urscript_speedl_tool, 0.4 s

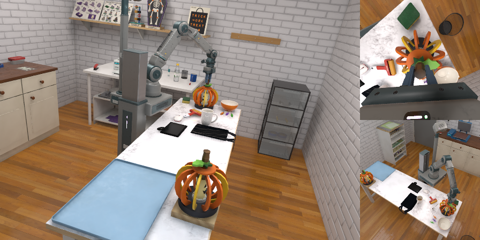R 289 506 2140, 0 100 0, 70 0 71, 26. Base. Camera 738, 4 38 92, 99 -11 0

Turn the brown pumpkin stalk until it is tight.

speedl(in_tool([0.003, 0.002, 0.001, 0.00, 0.02, 1.95]), a=5)
rq_move(254)
set_base([0.000, 0.000, 0.000])
